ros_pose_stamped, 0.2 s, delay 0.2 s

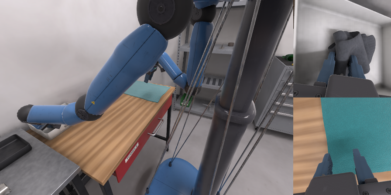R 405 -273 982, 34 1 -94, 2 -100 0, 44. L 724 285 870, 50 -43 -76, -14 -90 42, 30. Base. Camera -48 518 1361, 44 -74 -50, -87 -49 -4
right_pose: {position: {x: 0.4054, y: -0.2731, z: 0.9817}, orientation: {x: -0.985, y: -0.011, z: -0.172, w: 0.001}}
right_gripper: {position: 0.0442}
left_pose: {position: {x: 0.7241, y: 0.2846, z: 0.8701}, orientation: {x: 0.937, y: -0.009, z: 0.267, w: 0.225}}
left_gripper: {position: 0.0299}
base: {forward: 0.0000, left: 0.0000, turn_left: 0.000}

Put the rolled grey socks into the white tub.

right_pose: {position: {x: 0.4056, y: -0.2731, z: 0.9820}, orientation: {x: -0.985, y: -0.010, z: -0.172, w: 0.001}}
left_pose: {position: {x: 0.7237, y: 0.2842, z: 0.8642}, orientation: {x: 0.938, y: -0.008, z: 0.263, w: 0.226}}
left_gripper: {position: 0.0119}
base: {forward: -0.0002, left: -0.0001, turn_left: 0.000}
